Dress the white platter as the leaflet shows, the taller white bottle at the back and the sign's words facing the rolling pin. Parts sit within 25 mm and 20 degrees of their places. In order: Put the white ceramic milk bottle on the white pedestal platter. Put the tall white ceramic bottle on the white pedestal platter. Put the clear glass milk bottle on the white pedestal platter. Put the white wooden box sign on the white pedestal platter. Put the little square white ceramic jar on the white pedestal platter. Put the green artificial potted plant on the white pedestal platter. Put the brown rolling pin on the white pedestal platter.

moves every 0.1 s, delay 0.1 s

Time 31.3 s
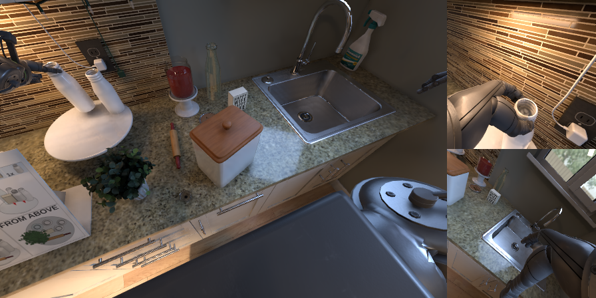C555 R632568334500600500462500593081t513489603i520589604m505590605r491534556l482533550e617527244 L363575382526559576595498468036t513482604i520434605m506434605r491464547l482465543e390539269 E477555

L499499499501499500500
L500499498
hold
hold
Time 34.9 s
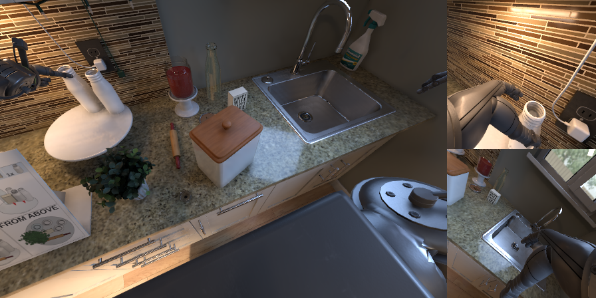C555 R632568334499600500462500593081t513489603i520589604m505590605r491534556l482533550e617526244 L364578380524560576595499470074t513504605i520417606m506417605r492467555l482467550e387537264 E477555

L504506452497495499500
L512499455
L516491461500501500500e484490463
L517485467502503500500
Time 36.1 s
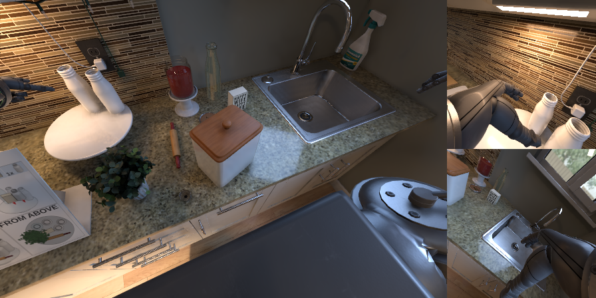C555 R632567334500600500462500593081t513489603i520589604m505590605r491534556l482533550e617526244 L370572356525560576595499470074t513504605i520417606m506417606r492467555l482467550e376532242 E477555

hold
B500497497
B500489487
B499477474
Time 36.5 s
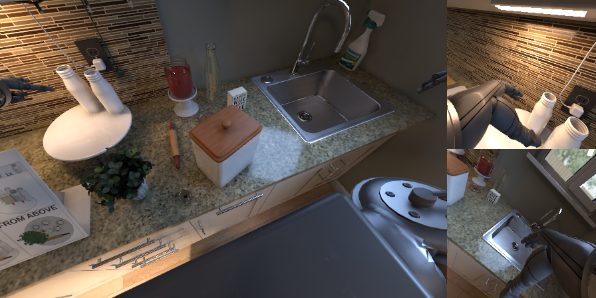C555 R632567334500600500462500593081t513489603i520589604m505590605r491534556l482533550e619526245 L370572356525560576595499469074t513504605i520417606m506417606r492467555l482467550e378532242 E477555

B498465461
B497455450
B496448442
B495445438
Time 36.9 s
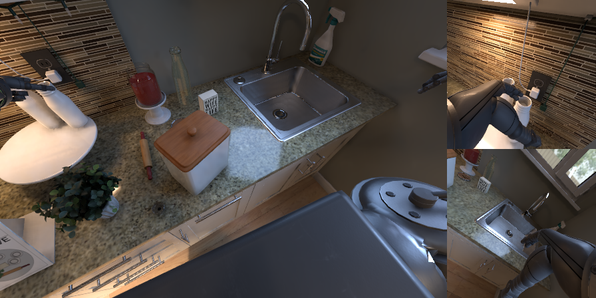C555 R632568334499600500462500593081t513489603i520589604m505590605r491534556l482533550e614527245 L370572356525560576595499469074t513504605i520417606m506417606r492467555l482467550e373532237 E477555

B495445438
B496448441
B497453447
B497461456
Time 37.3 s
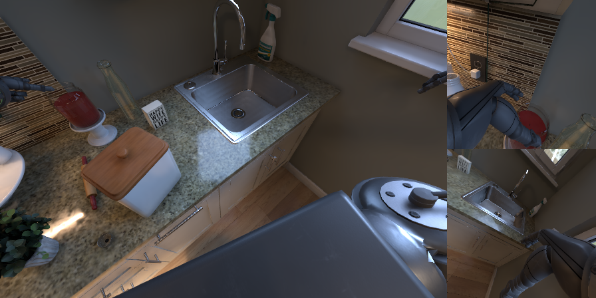C555 R631568334499600500462500593081t513489603i520589604m505590605r491534556l482533550e616526244 L369571356525560576595500470074t513504605i520417606m506417606r492467555l482467550e375532241 E477555

B498472468
B499484482
hold
hold
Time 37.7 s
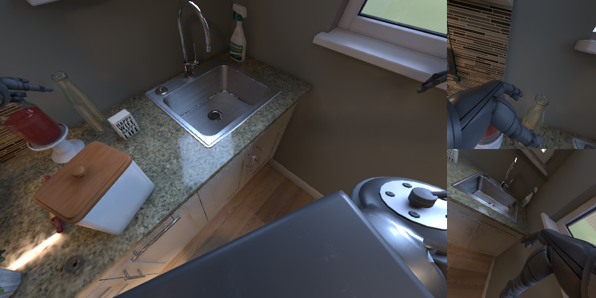C555 R631568334499600500462500593081t513489603i520589604m505590605r491534556l482533550e615526243 L369571356524560576595500470074t513504605i520417606m506417606r492467555l482467550e374532241 E477555

hold
hold
hold
hold
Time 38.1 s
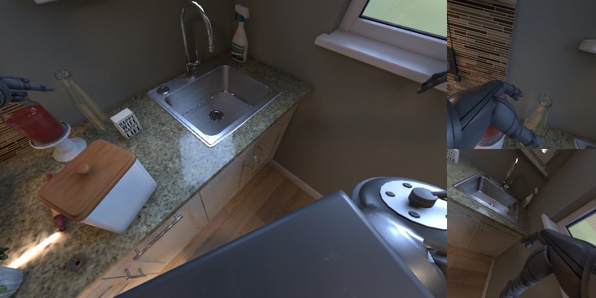C555 R632567334500600500462500593081t513489603i520589604m505590605r491534556l482533550e618526244 L370572356525560576595499469074t513504605i520417606m506417606r492467555l482467550e377532242 E477555

hold
hold
hold
hold
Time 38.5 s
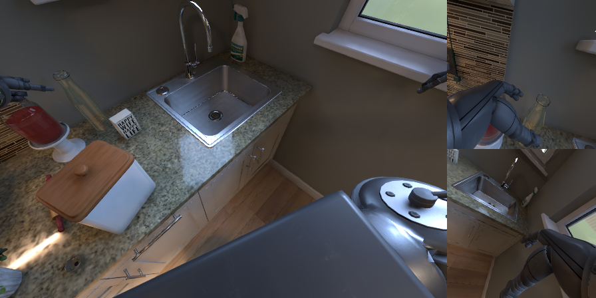C555 R632567334500600500462500593081t513489603i520589604m505590605r491534556l482533550e617526244 L370572356525560576595499470074t513504605i520417606m506417606r492467555l482467550e376532242 E477555

hold
hold
hold
E507500
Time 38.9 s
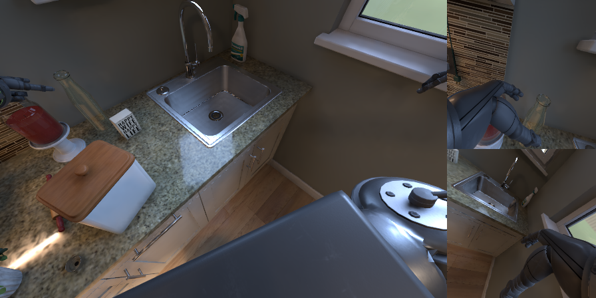C555 R632568334499600500462500593081t513489603i520589604m505590605r491534556l482533550e617526244 L370572356525560576595499469074t513504605i520417606m506417606r492467555l482467550e376532242 E477555

E529500
E561500
E591500
E608500
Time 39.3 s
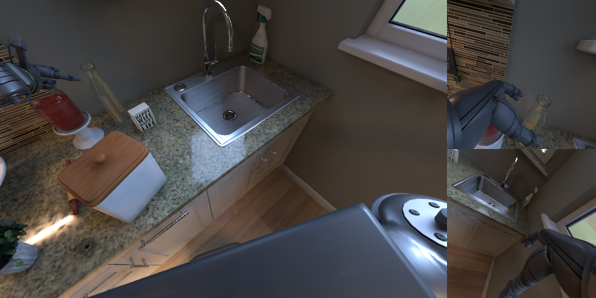C555 R649567305499600500482500598081t513489603i520589604m505590605r491534556l482533550e617526220 L397572380540560569587499451074t513504605i520417606m506417606r492467555l482467550e380532267 E489555

E606500
E584500
hold
hold
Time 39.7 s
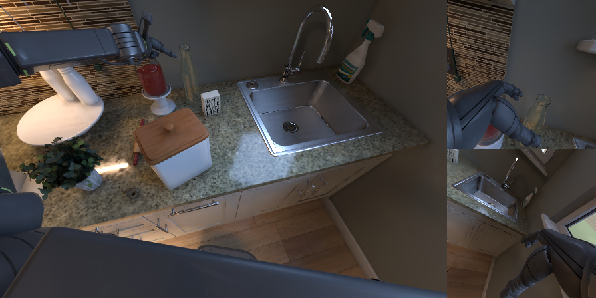C555 R664567242500600500520500598081t513489603i520589604m505590605r491534556l482533550e602526176 L460572408563560549562499421074t513504605i520417606m506417606r492467555l482467550e401532309 E511555

hold
hold
hold
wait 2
L507500498501493498500t500503500i500497500m500497500
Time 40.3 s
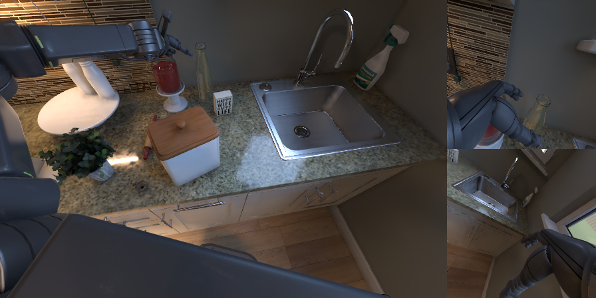C555 R665567238500600500523500597081t513489603i520589604m505590605r491534556l482533550e601526174 L464572409564560548560499420074t513504605i520417606m506417606r492467555l482467550e403532312 E513555

L515501497503485496500
L520501499505480495500
L519500502507478494500
L517500506508478493500
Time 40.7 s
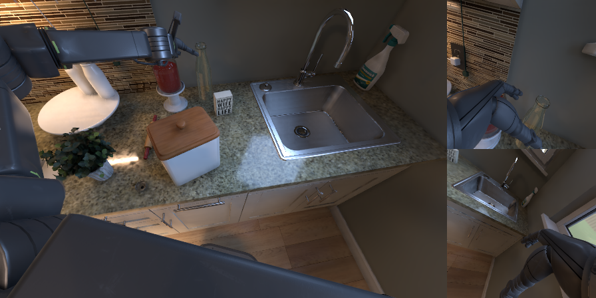C555 R665567238500600500523500597081t513489603i520589604m505590605r491534556l482533550e601526174 L470572409555554564576499435080t513507604i520414605m506414606r492467555l482467550e408534316 E513555

L514501508510478493500
L510505510511478494500
L506509510512479494500
L498515510511482495500e529514514
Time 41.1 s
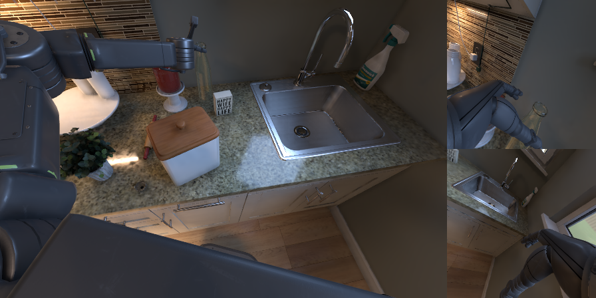C555 R665567238500600500523500597081t513489603i520589604m505590605r491534556l482533550e600526173 L473573413543543580588500453080t513507604i520414605m506414606r492467555l482467550e419538322 E513555

L491520510510486496500e523510510
L491519513507491498500e521507508
L495516515e520506507
L498509512
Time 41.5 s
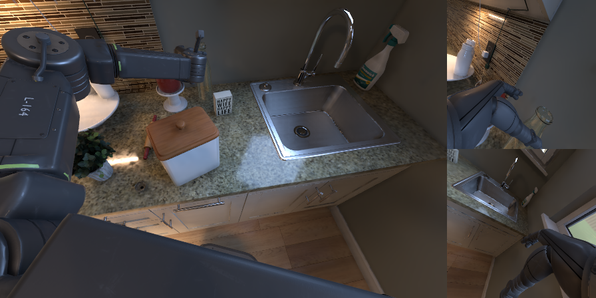C555 R664568238500600500523500597081t513489603i520589604m505590605r491534556l482533550e600526173 L471579418533534588593500464080t513507604i520414605m506414606r492467555l482467550e426541325 E513555

hold
hold
hold
hold
L502503508t500495500i500503500m500504500
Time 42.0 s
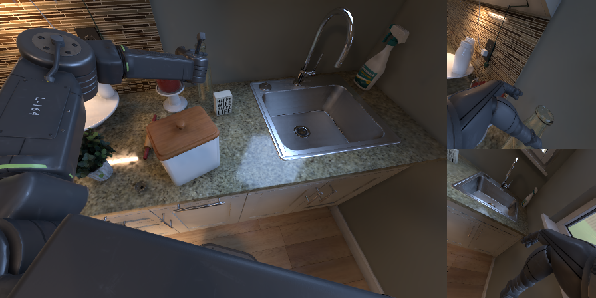C555 R664567238499600500523500597081t513489603i520589604m505590605r491534556l482533550e600526173 L471580419533534588594500465080t513507604i520414605m506414606r492467555l482467550e428541325 E513555

L506507517
L509510523t500496500i500503500m500504500
L509509524t500496500i500503500m500505500
L508508522t500496500i500504500
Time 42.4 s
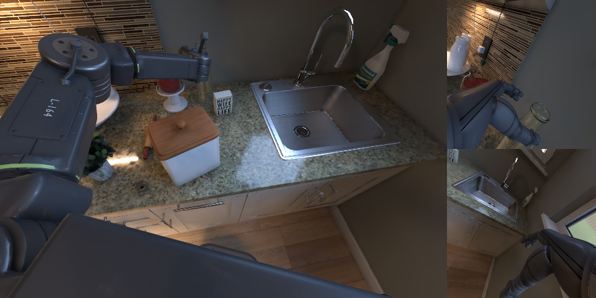C555 R665567238500600500523500597081t513489603i520589604m505590605r491534556l482533550e600526173 L474583426533534588594500465069t513501605i520419606m506419605r492467555l482467550e435545327 E513555

L506506518t500496500m500505500
L504506514t500496500i500503500m500505500
L503504511t500496500i500503500m500505500
L502503507t500496500i500503500m500505500
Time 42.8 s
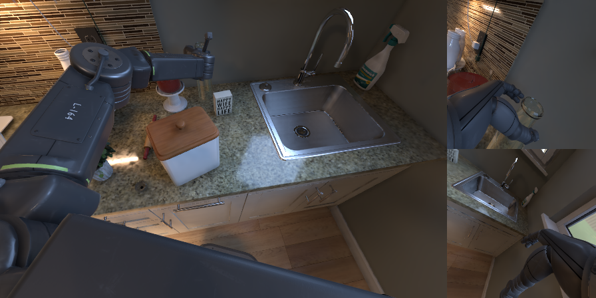C555 R664567238500600500523500597081t513489603i520589604m505590605r491534556l482533550e600526173 L476585432533534588594500465058t513495605i520424606m506426605r492467555l482467550e442549328 E513555

Lt500496500i500503500m500505500
Lt500496500i500503500m500505500
Lt500496500i500503500m500505500
Lt500496500i500503500m500505500
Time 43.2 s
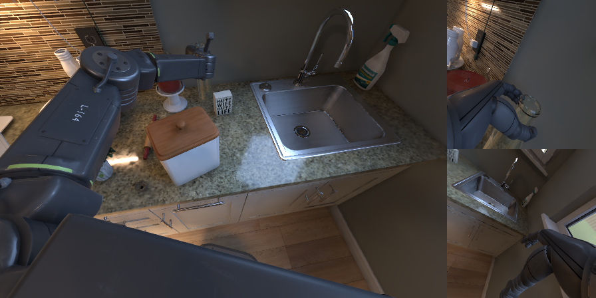C555 R664567238499600500523500597081t513489603i520589604m505590605r491534556l482533550e600526173 L476585433533534588594500465048t513491605i520427606m506432606r492467555l482467550e443550328 E513555

Lt500496500i500503500m500505500
Lt500496500i500503500m500500499
Lt500493500i500507500m500498500
Lt500489500i500511500
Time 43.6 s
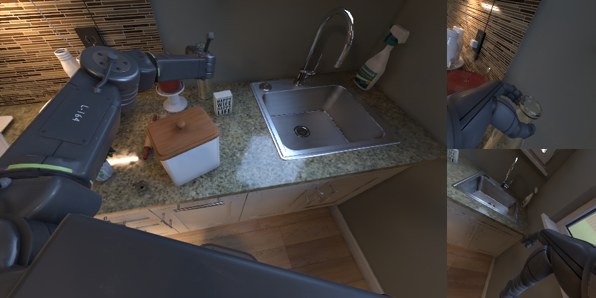C555 R664567238499600500523500597081t513489603i520589604m505590605r491534556l482533550e600526173 L476585433533534588594500465041t513486605i520431606m506433605r492467555l482467550e443550328 E513555

Lt500490500i500512500
Lt500496499i500502499m500503499
Lt501488497i499505498m500507498r500499498l500500498
Lt501480494i499509497m499511497r500500497
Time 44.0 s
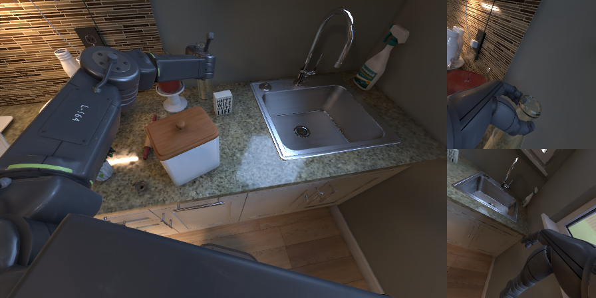C555 R664567238499600500523500597081t513489603i520589604m505590605r491534556l482533550e600526173 L476585433533534588594500465037t513483605i520433605m506433605r492466554l482467549e443550328 E513555

L499498499i499511498l501500498
L499497499t502480495i499512499m499511498r500500498l501500498
L499494499m500511498r500500498
L498489499r500500498l500500498
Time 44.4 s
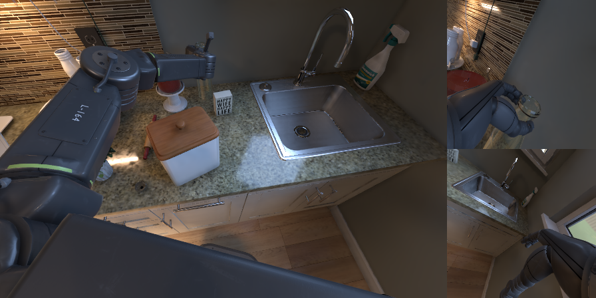C555 R664567238499600500523500597081t513489603i520589604m505590605r491534556l482533550e600526173 L477585433533534588594500465036t512483604i520434605m505434605r492466551l483467547e443549328 E513555

L498484499r500500498l500500498
L498480498
L499477498i499511498r500499498l500500498
L499478498
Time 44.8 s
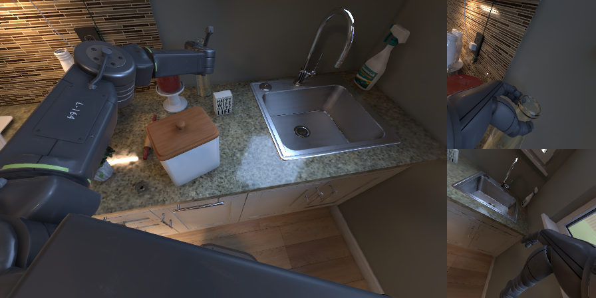C555 R664567238499600500523500597081t513489603i520589604m505590605r491534556l482533550e600526173 L476580433533534588594500465036t512483604i519434606m505434605r492466549l482467545e442546328 E513555

L498481498
L498488498t504479494r499499499l500499499
hold
hold
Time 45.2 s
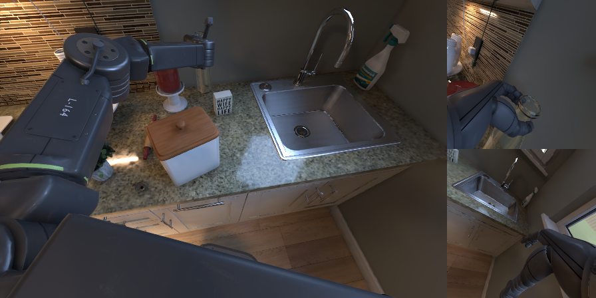C555 R664567238499600500523500597081t513489603i520589604m505590605r491534556l482533550e600526173 L476576433533534588594500465036t512483604i519434605m505434605r492465548l482466543e441544328 E513555

hold
Lr500499499l500499499
hold
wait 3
L498491490
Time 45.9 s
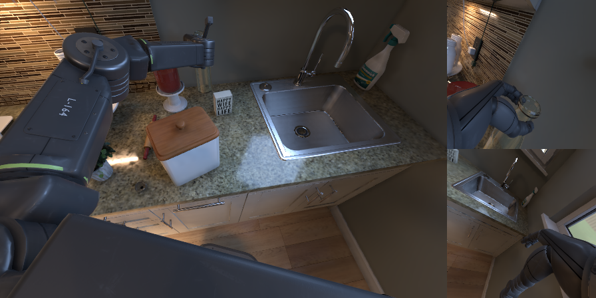C555 R664567238499600500523500597081t513489603i520589604m505590605r491534556l482533550e600526173 L476575433533534588594500465036t512483604i519434605m505434605r492464547l482465543e441544328 E513555

L497484479
L494477466500502500500
L491475455500504500500
L488472448500509499500
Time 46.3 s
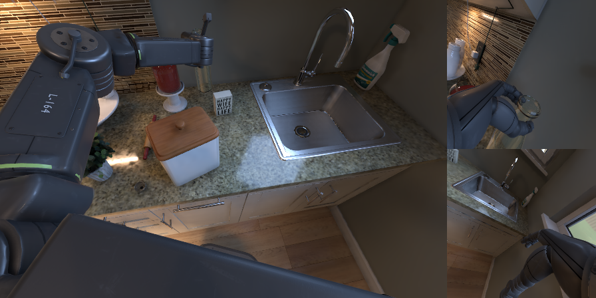C555 R664567238499600500523500597081t513489603i520589604m505590605r491534556l482533550e600526173 L475570424534534587593501463036t512483604i519434605m505434605r492464547l482465543e431538325 E513555

L487470445500513499500e442473475
L487470448500518500500
L488473451500521500500
L490476455500523500500
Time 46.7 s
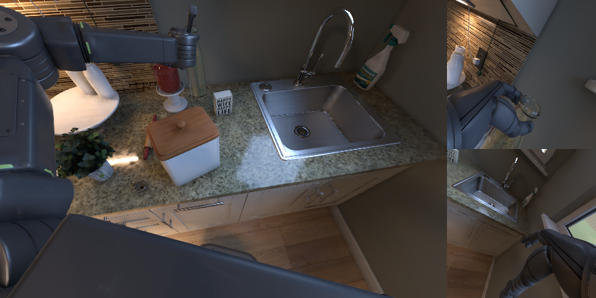C555 R665567238499600500523500597081t513489603i520589604m505590605r491534556l482533550e601526173 L472561407549534580585500448036t512483604i519434605m505434605r492464547l482465543e412531317 E513555

L493479459500524500500
L495481461500523500500
L498484463500522500500
L501487466500519499500
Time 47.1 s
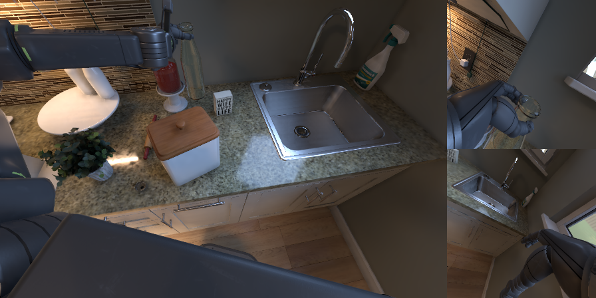C555 R665567238499600500523500597081t513489603i520589604m505590605r491534556l482533550e601526173 L471555394567534565569500428036t512483604i519434605m505434605r492464547l482465543e397531306 E513555

L503491470500516499500
L504494475500511500500
L505496480500508500500
hold
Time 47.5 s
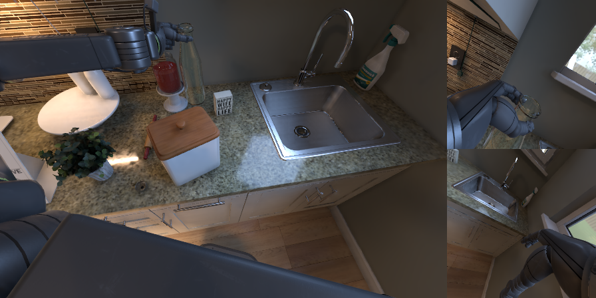C555 R665567238500600500523500597081t513489603i520589604m505590605r491534556l482533550e601526174 L473552385576534555558500419036t512483604i519434605m505434605r492464547l482465543e391532300 E513555

L502499493
hold
hold
hold
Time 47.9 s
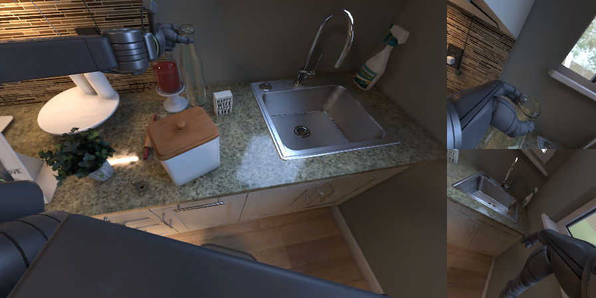C555 R665567238500600500523500597081t513489603i520589604m505590605r491534556l482533550e601526173 L473553384577534553557500418036t512483604i519434605m505434605r492464547l482465543e391533300 E513555

hold
hold
hold
L500499499
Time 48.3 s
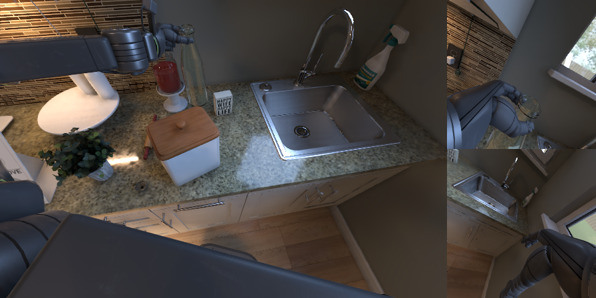C555 R665567238500600500523500597081t513489603i520589604m505590605r491534556l482533550e601526173 L473553384577534553557500418036t512483604i519434605m505434605r492464547l482465543e391533300 E513555

hold
hold
hold
B500501501
